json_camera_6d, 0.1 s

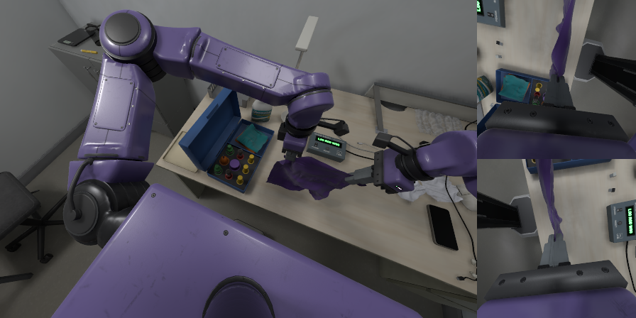R 328 57 458, -33 32 89, 39 -81 43, 2. L 160 -11 483, 12 51 85, -39 81 -43, 3. Base. Head 25 62. Camera 697, 0 -47 -88
{"right": {"position": [0.328, 0.057, 0.458], "rotation": [-0.862, -0.487, -0.142, 0.388, -0.814, 0.433], "gripper": 0.002}, "left": {"position": [0.160, -0.011, 0.483], "rotation": [0.912, 0.279, -0.300, -0.391, 0.813, -0.432], "gripper": 0.003}, "base": [0.000, 0.000, 0.000], "head": [0.435, 1.082]}

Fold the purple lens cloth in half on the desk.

{"right": {"position": [0.329, 0.059, 0.459], "rotation": [-0.866, -0.484, -0.129, 0.389, -0.812, 0.434], "gripper": 0.003}, "left": {"position": [0.159, -0.008, 0.484], "rotation": [0.913, 0.284, -0.293, -0.391, 0.813, -0.432], "gripper": 0.001}, "base": [0.000, 0.000, 0.000], "head": [0.434, 1.082]}
